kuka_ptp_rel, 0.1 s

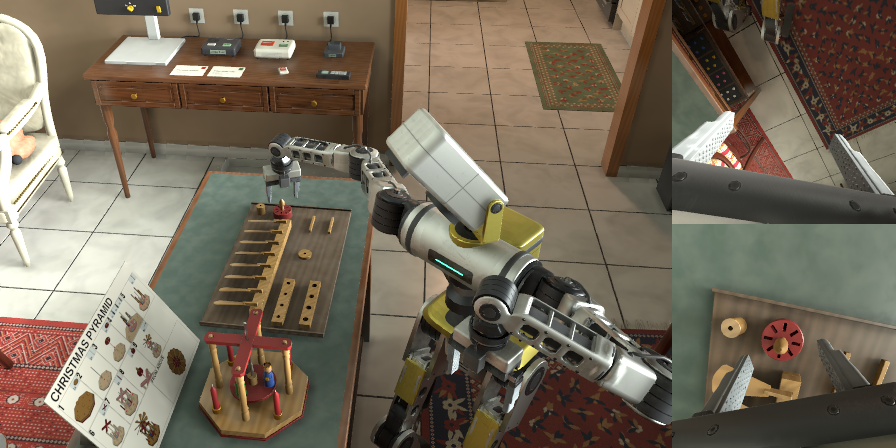R joints 105 127 -101 54 75 -78 -133, -54 -781 890, -8 -15 -99, -89 46 0, 75. L joints 117 60 -80 121 -59 111 -112, 311 230 1150, 0 0 -100, 0 100 0, 110. Torso joints 414. Base. Camera 1022 627 2097, -54 -59 -60, -72 69 -2

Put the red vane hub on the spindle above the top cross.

R: PTP_REL {A1 0.58, A2 -0.17, A3 -0.77, A4 -0.51, A5 -0.04, A6 0.48, A7 -0.16}
